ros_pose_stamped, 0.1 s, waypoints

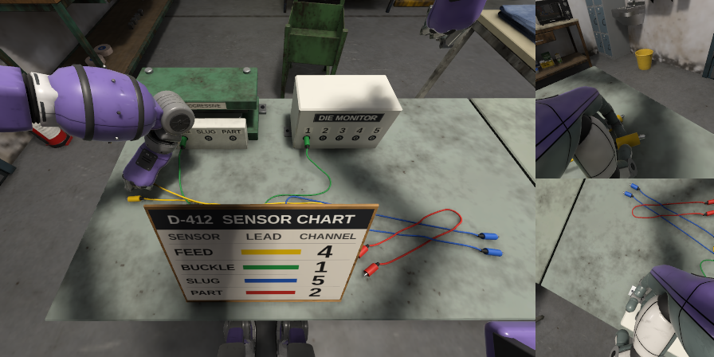R 598 -316 321, 80 -31 -51, -57 -13 -81, 16, tips 17 25 106, 17 68 108, 6 43 74, -10 40 66. L 428 326 19, 16 39 -91, 92 -39 0, 2, tips 18 -34 106, 18 -57 108, 6 -44 64, -10 -42 57. Base. Head 0 59. Camera 151 0 488, 51 0 -86, 0 -100 0
right_pose: {position: {x: 0.5983, y: -0.3156, z: 0.3206}, orientation: {x: -0.602, y: 0.627, z: -0.448, w: 0.211}}
right_gripper: {position: 0.0156}
right_thumb: {thumb_x: 0.0171, thumb_y: 0.0253, thumb_z: 0.1063}
right_index: {index_x: 0.0174, index_y: 0.0683, index_z: 0.1076}
right_middle: {middle_x: 0.0064, middle_y: 0.0435, middle_z: 0.0737}
right_ring: {ring_x: -0.0101, ring_y: 0.0405, ring_z: 0.0655}
left_pose: {position: {x: 0.4279, y: 0.3264, z: 0.0195}, orientation: {x: -0.815, y: -0.538, z: -0.179, w: 0.120}}
left_gripper: {position: 0.0016}
left_thumb: {thumb_x: 0.0176, thumb_y: -0.0336, thumb_z: 0.1063}
left_index: {index_x: 0.0185, index_y: -0.0569, index_z: 0.1078}
left_middle: {middle_x: 0.0063, middle_y: -0.0435, middle_z: 0.0638}
left_ring: {ring_x: -0.0099, ring_y: -0.0416, ring_z: 0.0567}
base: {forward: 0.0000, left: 0.0000, turn_left: 0.000}
head: {pan: 0.001, tilt: 1.031}

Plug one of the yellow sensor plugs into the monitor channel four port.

right_pose: {position: {x: 0.5981, y: -0.3156, z: 0.3206}, orientation: {x: -0.602, y: 0.627, z: -0.448, w: 0.211}}
right_gripper: {position: 0.0158}
right_thumb: {thumb_x: 0.0170, thumb_y: 0.0251, thumb_z: 0.1063}
right_index: {index_x: 0.0174, index_y: 0.0684, index_z: 0.1075}
right_middle: {middle_x: 0.0064, middle_y: 0.0435, middle_z: 0.0738}
right_ring: {ring_x: -0.0101, ring_y: 0.0407, ring_z: 0.0657}
left_pose: {position: {x: 0.4277, y: 0.3260, z: 0.0445}, orientation: {x: -0.847, y: -0.487, z: -0.186, w: 0.108}}
left_gripper: {position: 0.0009}
left_thumb: {thumb_x: 0.0189, thumb_y: -0.0417, thumb_z: 0.1023}
left_index: {index_x: 0.0200, index_y: -0.0479, index_z: 0.1037}
left_middle: {middle_x: 0.0063, middle_y: -0.0445, middle_z: 0.0627}
left_ring: {ring_x: -0.0099, ring_y: -0.0416, ring_z: 0.0566}
base: {forward: -0.0001, left: 0.0002, turn_left: 0.000}
